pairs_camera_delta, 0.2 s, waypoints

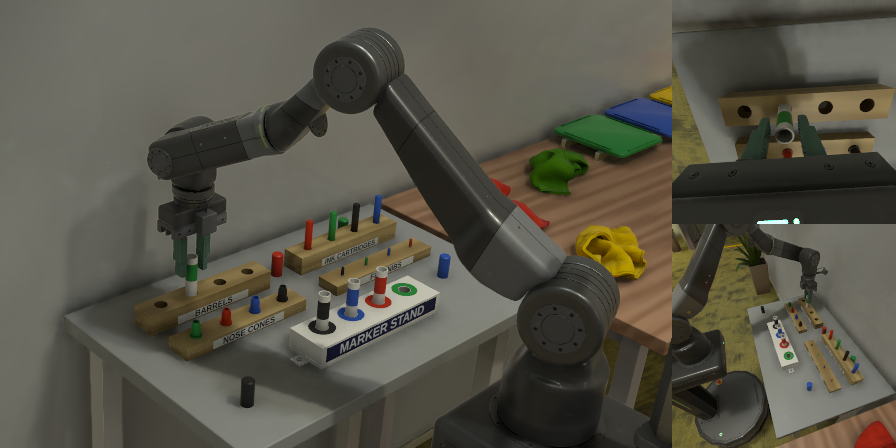R -246 70 1769, -8 89 44, 69 -27 67, 34. Base. Camera 960, 8 -89 -44

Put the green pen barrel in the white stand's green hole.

position x=+0 y=+0 z=+0 rotation rx=+0.5 ry=+0.1 rz=+0.0 grip=-17 | base forward=+0 left=+0 turn_left=+0.0
